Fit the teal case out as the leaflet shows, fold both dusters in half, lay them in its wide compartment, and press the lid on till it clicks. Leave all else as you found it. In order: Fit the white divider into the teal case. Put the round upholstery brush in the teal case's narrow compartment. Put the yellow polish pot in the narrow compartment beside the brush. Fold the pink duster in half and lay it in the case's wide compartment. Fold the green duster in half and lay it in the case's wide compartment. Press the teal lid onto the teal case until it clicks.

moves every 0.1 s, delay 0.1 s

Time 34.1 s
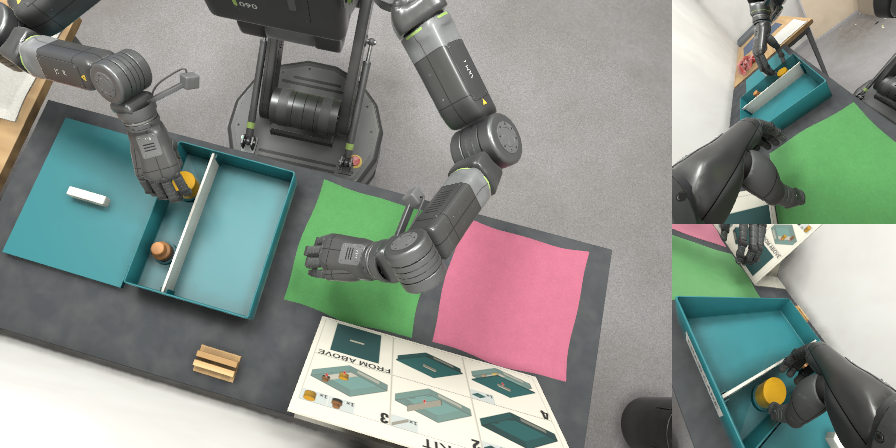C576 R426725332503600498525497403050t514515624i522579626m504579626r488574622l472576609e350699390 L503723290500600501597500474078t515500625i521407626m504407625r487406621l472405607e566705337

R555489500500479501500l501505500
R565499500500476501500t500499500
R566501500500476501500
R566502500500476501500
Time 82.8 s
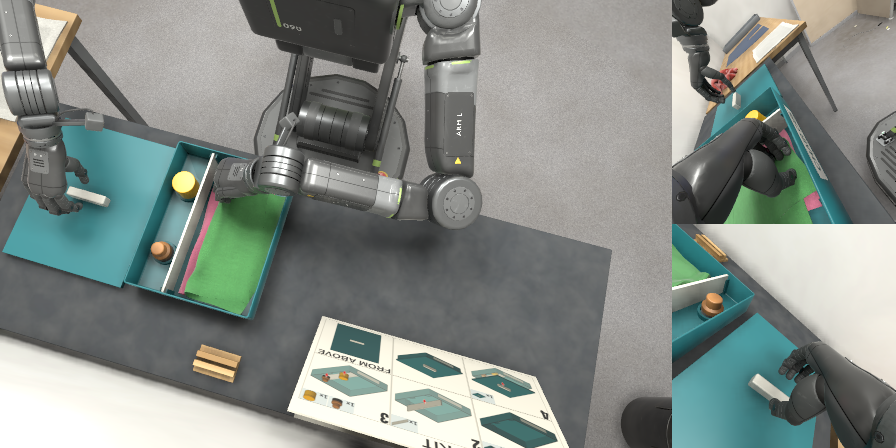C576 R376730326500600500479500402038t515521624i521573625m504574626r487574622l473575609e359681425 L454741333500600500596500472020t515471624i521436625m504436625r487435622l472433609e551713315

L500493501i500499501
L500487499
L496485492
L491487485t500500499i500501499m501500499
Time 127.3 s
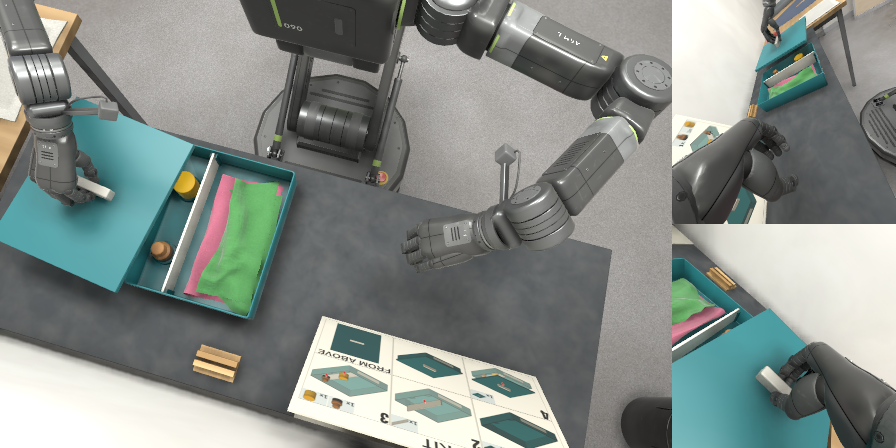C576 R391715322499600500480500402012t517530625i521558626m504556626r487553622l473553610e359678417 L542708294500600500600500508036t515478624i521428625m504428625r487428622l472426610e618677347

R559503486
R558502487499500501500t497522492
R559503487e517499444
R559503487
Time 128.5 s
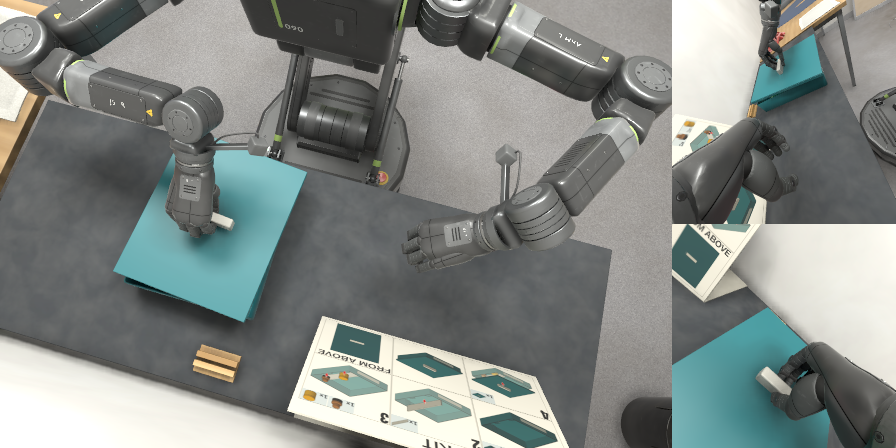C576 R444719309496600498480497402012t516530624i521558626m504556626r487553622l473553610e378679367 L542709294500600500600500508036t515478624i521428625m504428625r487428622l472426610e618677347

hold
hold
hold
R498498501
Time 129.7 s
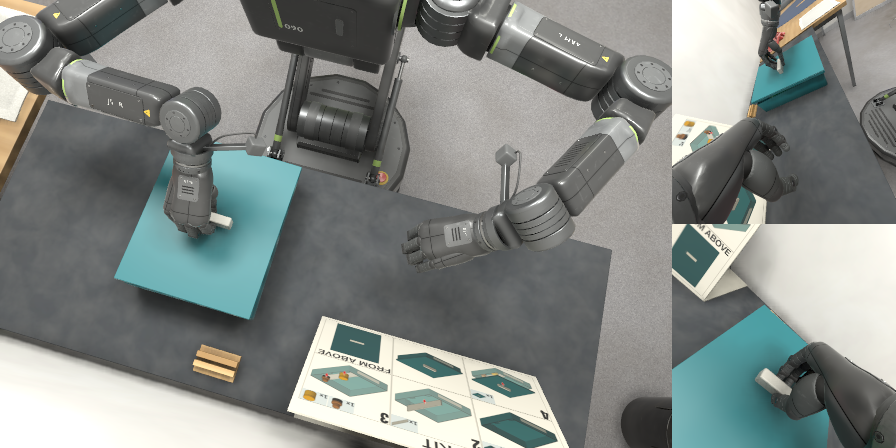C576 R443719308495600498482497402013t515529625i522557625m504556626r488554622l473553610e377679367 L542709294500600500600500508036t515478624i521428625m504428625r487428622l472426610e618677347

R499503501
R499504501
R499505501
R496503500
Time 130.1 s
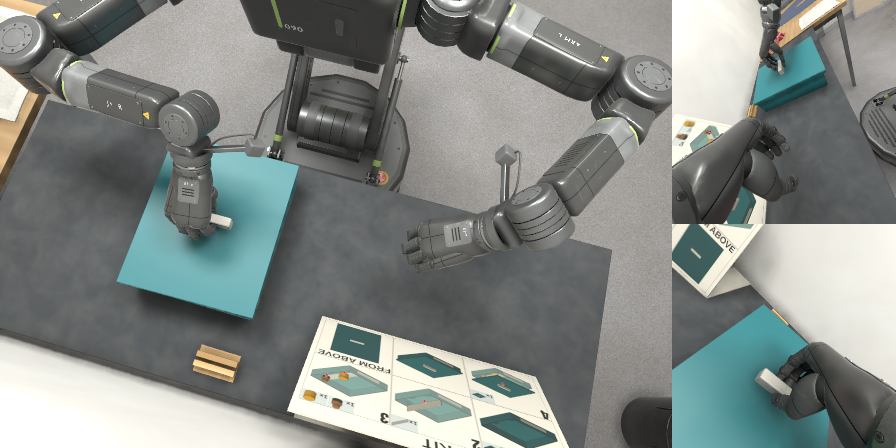C576 R442721308495600499484498401013t515529625i522557625m504556626r488554622l473553610e377680368 L542709294500600500600500508036t515478624i521428625m504428625r487428622l472426610e618677347

R494501498
R494501498500500498500
R496503499501500497500
R498504500502500497500
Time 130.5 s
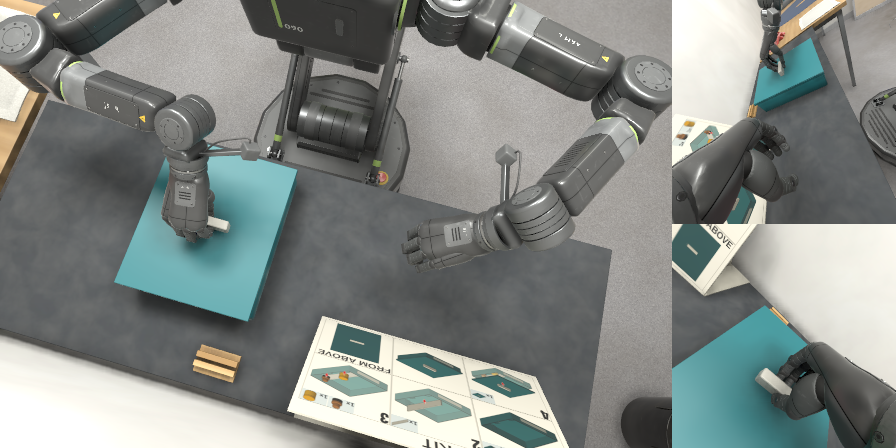C576 R441723307497600499484499401013t515529625i522557625m504556626r488554622l473553610e376681369 L542709294500600500600500508036t515478624i521428625m504428625r487428622l472426610e618677347

R498504501502500498500
hold
R499499501500500499500
hold
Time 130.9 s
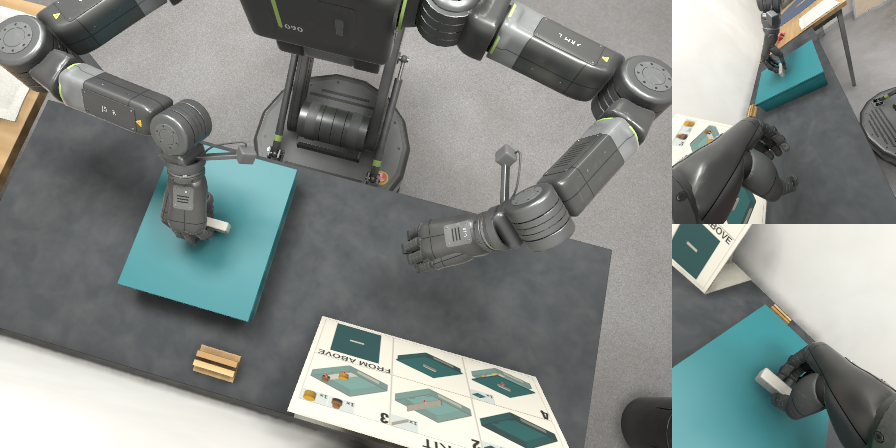C576 R441725307499600501484501401013t515529625i522557625m504556626r488554622l473553610e375682370 L542709294500600500600500508036t515478624i521428625m504428625r487428622l472426610e618677347

hold
R500499501t498523492i498490496
R500501501
R499503501
R499504501
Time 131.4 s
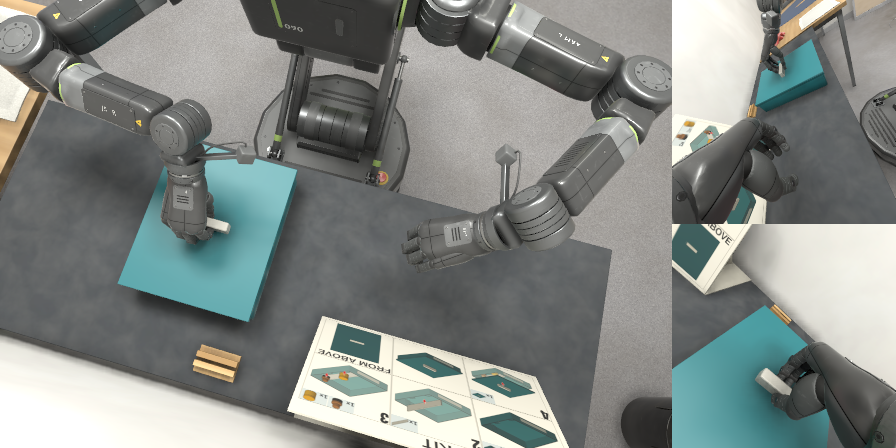C576 R441725307500600501484501401013t515529625i521557625m504556626r488554622l473553610e375683370 L542709294500600500600500508036t515478624i521428625m504428625r487428622l472426610e618677347

R499504501
R499506501
R499508501
R499510502
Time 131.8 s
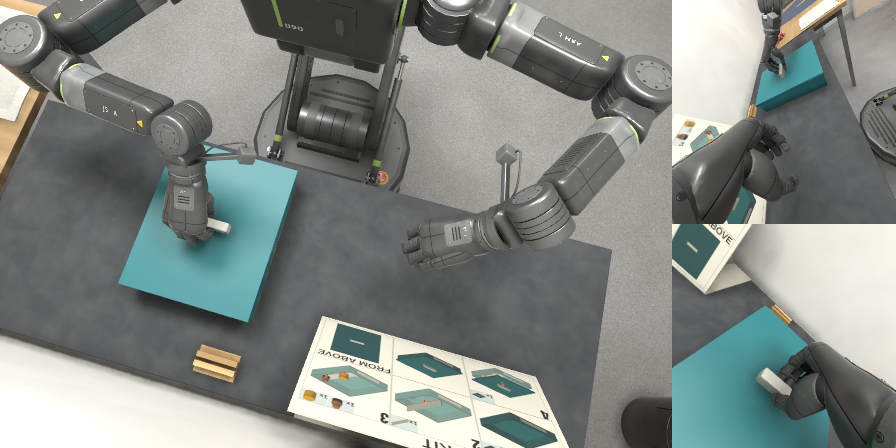C576 R441725307500600500484500401013t515529625i520557625m503555626r488554622l473553610e375683370 L542709295500600500600500508036t515478624i521428625m504428625r487428622l472426610e618677347

R499512502
R499514502
R499516502t502523492i500490496r500498499
R499518502
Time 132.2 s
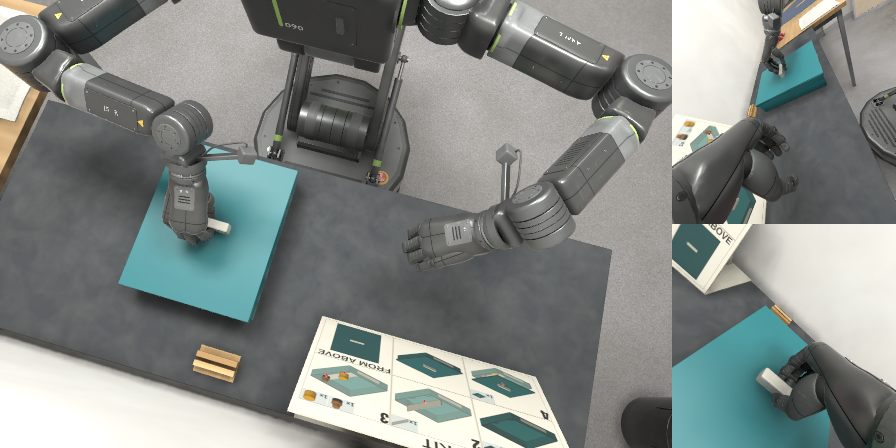C576 R441726307500600500484500401012t515529625i520557625m504555626r488553621l473553610e375684370 L542709295500600500600500508036t515478624i521428625m504428625r487428622l472426610e618677347

R498518502
R498519502
R498521502
hold
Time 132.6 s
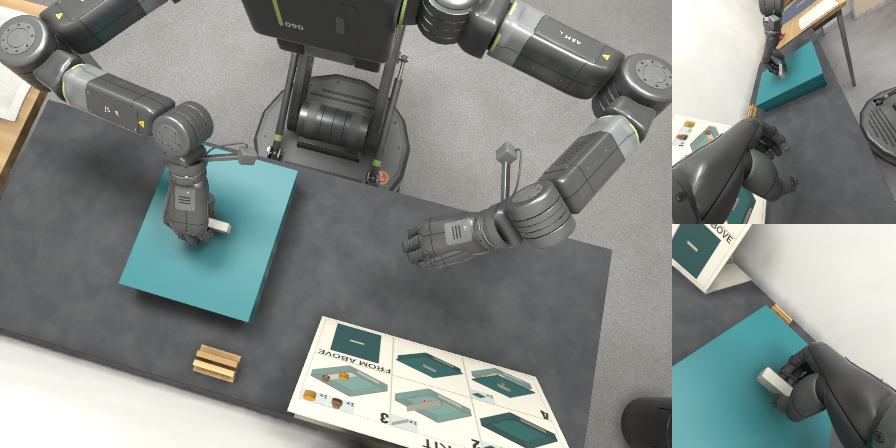C576 R441727307500600499484499401012t515528624i521556625m504555625r488553621l473553610e375685370 L542708295500600500600500508036t515478624i521428625m504428625r487428622l472426610e618677347

R498500499500500500500 L498500498
hold
hold
hold
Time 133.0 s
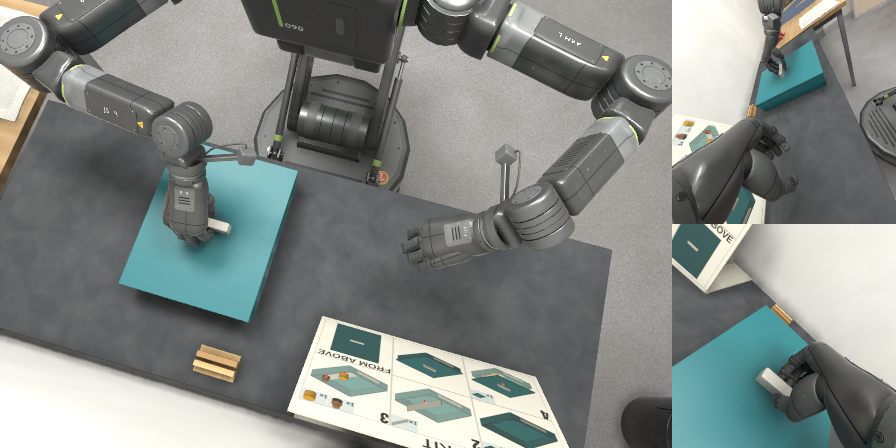C576 R441727307500600500484500401013t515528624i521556624m504554625r488553621l473553610e375685370 L542709294500600501600500508036t515478624i521428625m504428625r487428622l472426610e618677347

R499501499
hold
R499498499t501513497i500496499m500497499r500499500
R499491499t500501500i500501500m500500501r500501500
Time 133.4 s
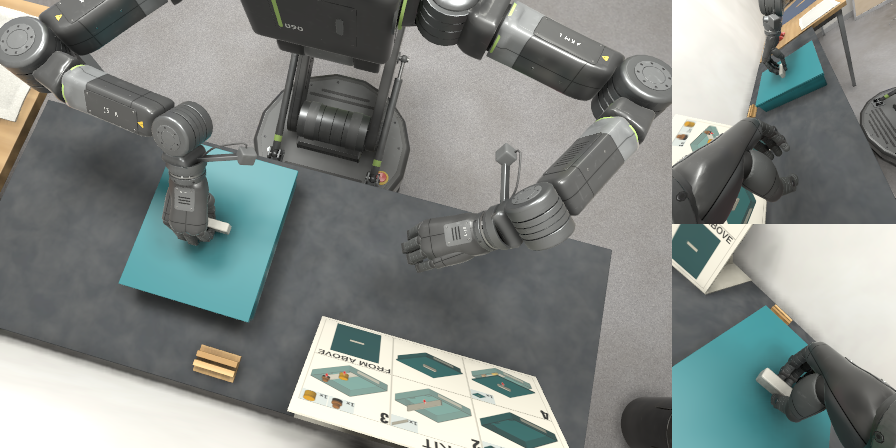C576 R441726307500600500484500401013t515528624i521556624m504554626r488553621l473553610e375685370 L542709295500600500600500508036t515478624i521428625m504428625r487428622l472426610e618677347

R499480499t500499500m500501500l500501500
R499467500t500499499i500502499m500502499r500502500l500502500
R498461503t500500499i500503500m500503499r500503500l500503500
R495460508t500498500i500506501m500507500r500507500l500506500e497478504
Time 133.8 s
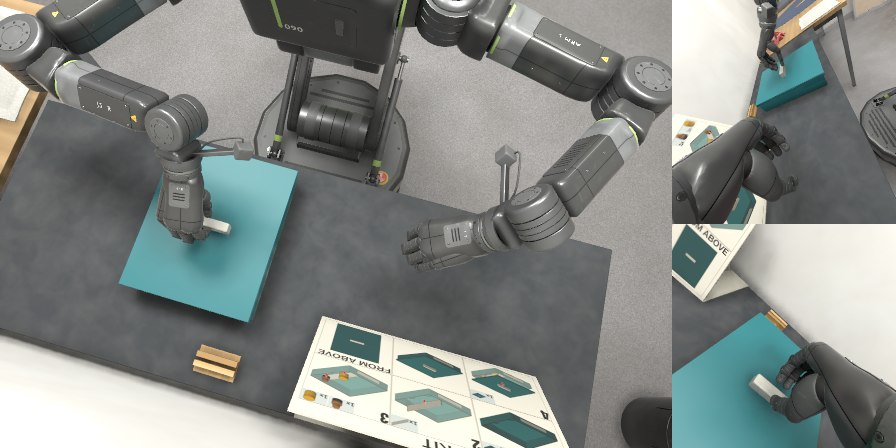C576 R440718306500600499484499401016t516526624i521558624m504556625r488555621l473555610e375682370 L542709294500600500600500508036t515478624i521428625m504428625r487428622l472426610e618677347

R488466516t500493500i500511501m500514500r500510500l500515500
R480474526t500489500i500515501m500514500r500514500l500520500
R474482533t499492500i500513500m500514500r500517500l500514500
R472487536t499497500r500512500l500511499
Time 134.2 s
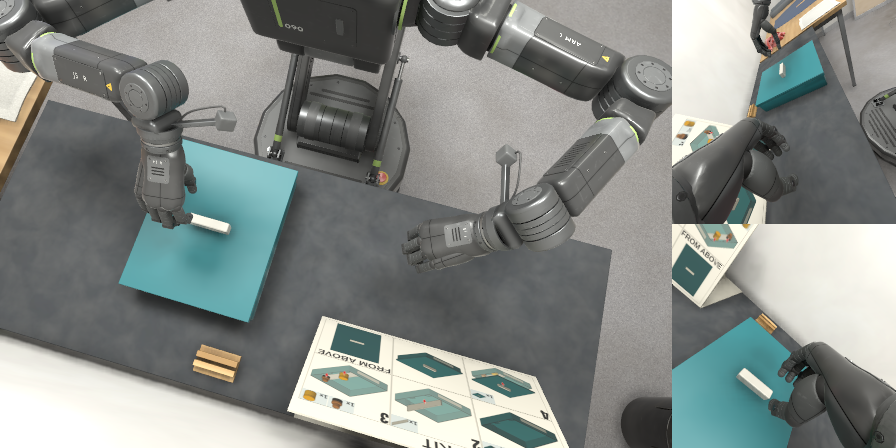C576 R435705314500600499484499401039t516517624i521571625m503570625r488568621l473572610e372674375 L542709294500600500600500508036t515478624i521428625m504428625r487428622l472426610e618677347

R475491533r500507500
R481493526t500501500
R488496516l500501500
R495497507
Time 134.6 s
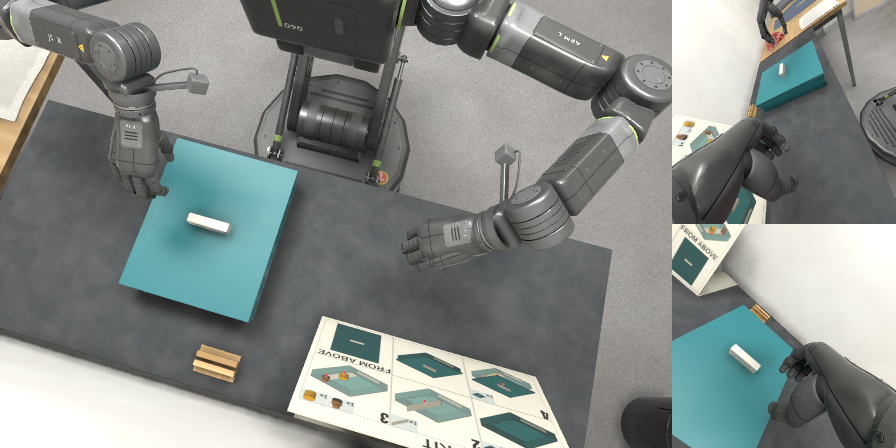C576 R426702325500600499484499401045t515516624i521576625m503577625r488577621l473580609e364674389 L542709294500600500600500508036t515478624i521428625m504428625r487428622l472426610e618677347

hold
R500499501
hold
hold
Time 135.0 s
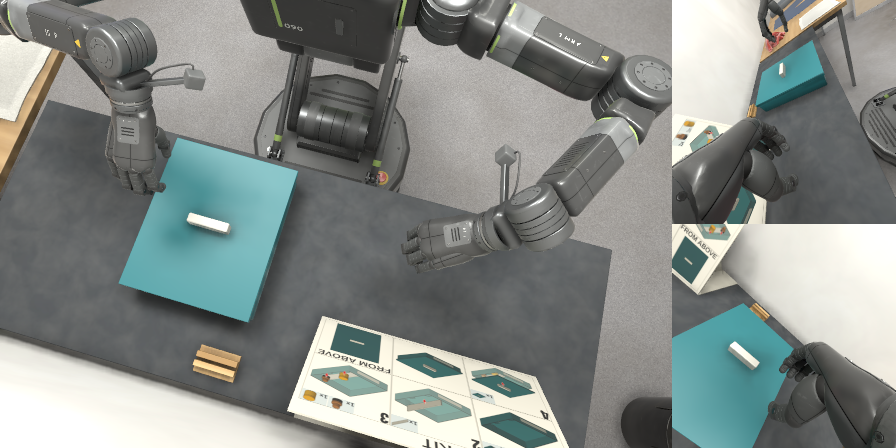C576 R425702326500600499484499401045t515516624i521576625m503577625r488577621l473580609e364674392 L542709294500600500600500508036t515478624i521428625m504428625r487428622l472426610e618677347

hold
hold
hold
hold
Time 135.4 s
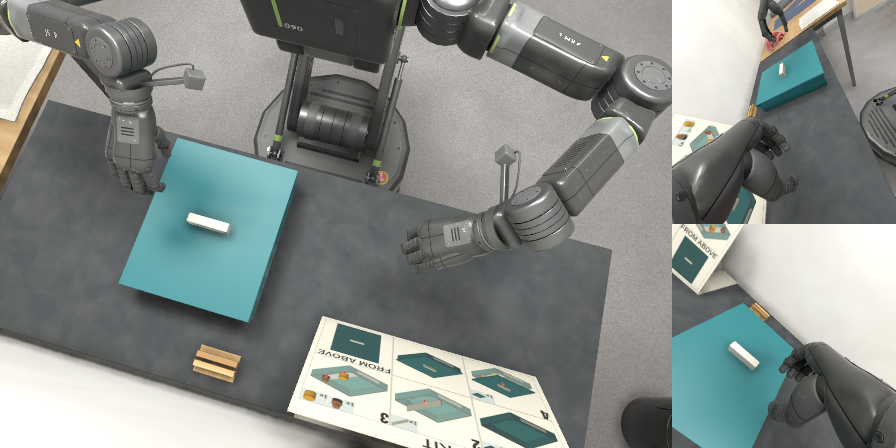C576 R425702326500600499484499401045t515516624i521576625m503577625r488577621l473580609e364674392 L542709294500600500600500508036t515478624i521428625m504428625r487428622l472426610e618677347

hold
hold
hold
hold
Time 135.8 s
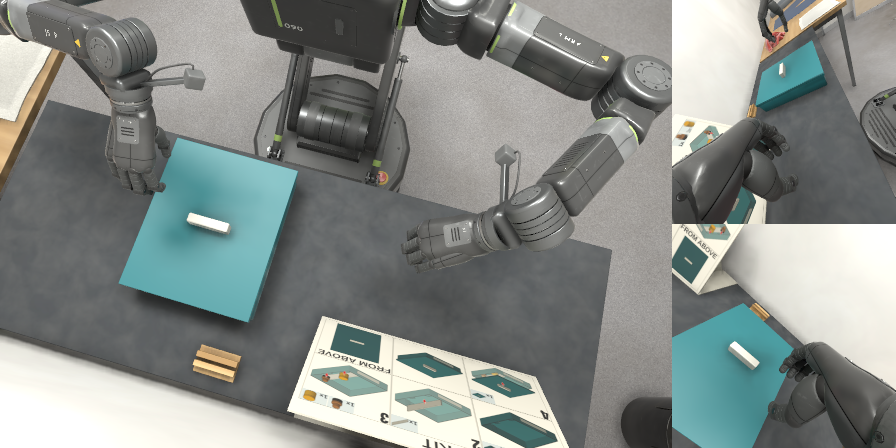C576 R425702326500600499484499401045t515516624i521576625m503577625r488577621l473580609e364674392 L542709294500600500600500508036t515478624i521428625m504428625r487428622l472426610e618677347

done
